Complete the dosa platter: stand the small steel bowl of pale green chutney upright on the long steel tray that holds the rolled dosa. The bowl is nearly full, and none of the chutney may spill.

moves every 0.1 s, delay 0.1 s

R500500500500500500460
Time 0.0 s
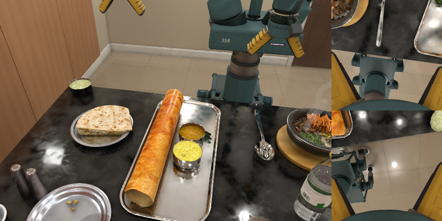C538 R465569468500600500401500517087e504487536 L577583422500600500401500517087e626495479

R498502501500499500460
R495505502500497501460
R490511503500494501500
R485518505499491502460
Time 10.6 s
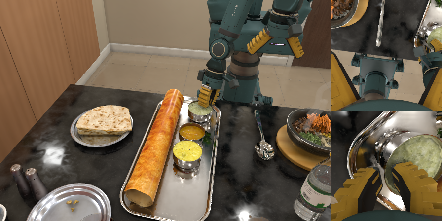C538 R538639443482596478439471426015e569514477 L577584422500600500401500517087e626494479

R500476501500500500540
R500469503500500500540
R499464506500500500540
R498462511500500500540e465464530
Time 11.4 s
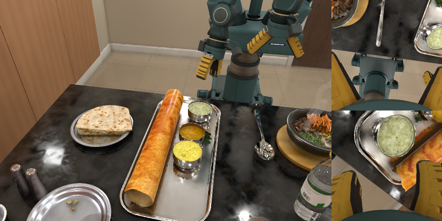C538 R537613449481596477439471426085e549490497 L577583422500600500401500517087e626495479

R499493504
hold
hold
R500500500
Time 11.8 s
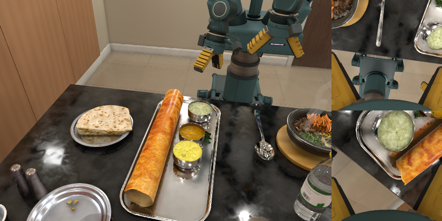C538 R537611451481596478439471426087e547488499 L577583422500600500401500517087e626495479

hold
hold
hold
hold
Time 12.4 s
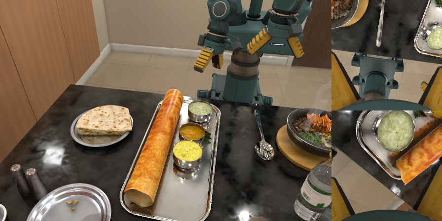C538 R537611451481596478439471426087e547488499 L577583422500600500401500517087e626494479

done
